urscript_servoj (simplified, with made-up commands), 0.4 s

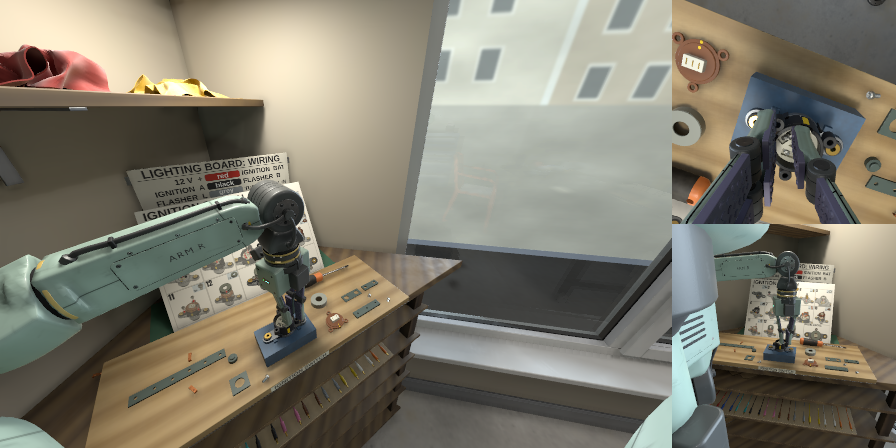R joints -48 111 67 122 -119 -96 74, 568 -121 101, 2 -1 -100, -44 90 -2, 12. Torso joints 586. Base. Camera 236 -44 484, 77 -43 -47, -48 -87 0
servoj([-0.8417, 1.9349, 1.1695, 2.1264, -2.0792, -1.6814, 1.2967])
rq_move(230)
set_torso([0.586])
set_base([0.000, 0.000, 0.0000])

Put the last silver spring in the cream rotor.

servoj([-0.8308, 1.9454, 1.1589, 2.0974, -2.1040, -1.7087, 1.3035])
